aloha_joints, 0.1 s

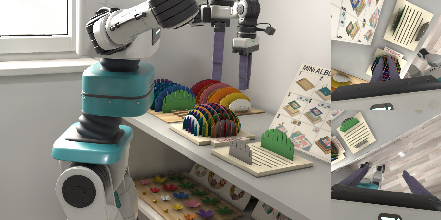R joints 116 52 -84 122 119 -104 74, 329 -200 326, 0 0 -100, 0 -100 0, 128. L joints 90 56 -82 113 93 -97 33, 422 251 199, 2 0 -100, -39 -92 0, 18. Torso joints 386. Base. Camera 334 -1607 573, -9 96 -25, 99 11 4
[1.579, 0.985, -1.426, 1.970, 1.622, -1.698, 0.582, 0.14, 2.030, 0.911, -1.459, 2.128, 2.074, -1.808, 1.295, 1.00, 0.386, 0.000, 0.000, 0.000]

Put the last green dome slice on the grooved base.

[1.553, 1.156, -1.414, 2.072, 1.626, -1.694, 0.658, 0.14, 2.030, 0.910, -1.459, 2.128, 2.073, -1.808, 1.296, 1.00, 0.386, 0.000, 0.000, 0.000]
